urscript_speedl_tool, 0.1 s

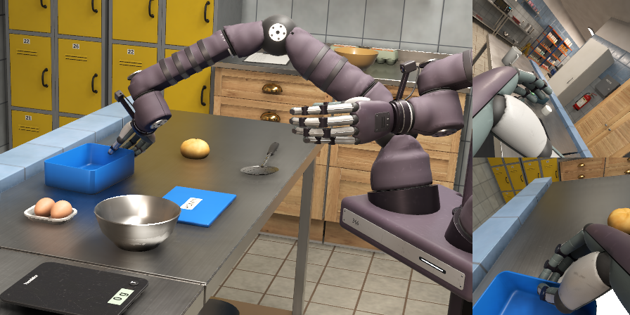R -296 593 2029, -65 72 25, 35 0 94, 0, tips 15 32 140, 21 46 140, 4 46 140, -13 45 137, -27 45 121. L 148 316 1397, -93 11 36, 37 9 93, 114, tips 15 24 137, 21 -109 141, 4 -109 141, -13 -110 136, -28 -111 118. Camera 649, 1 28 96, 100 -5 0

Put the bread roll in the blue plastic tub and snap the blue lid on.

speedl(in_tool([0.000, 0.000, 0.000, 0.00, 0.00, 0.00]), a=5) # right
rq_move(255) # right
set_thumb([0.000, 0.000, 0.000]) # right
set_index([0.000, 0.000, 0.000]) # right
set_middle([-0.001, -0.011, 0.000]) # right
set_ring([0.000, 0.000, 0.000]) # right
set_little([0.000, 0.000, 0.000]) # right
speedl(in_tool([0.000, 0.000, 0.000, 0.00, 0.00, 0.00]), a=5) # left
rq_move(0) # left
set_thumb([0.000, 0.000, 0.000]) # left
set_index([0.000, 0.000, 0.000]) # left
set_middle([0.000, 0.000, 0.000]) # left
set_ring([0.000, 0.000, 0.000]) # left
set_little([0.000, 0.000, 0.000]) # left
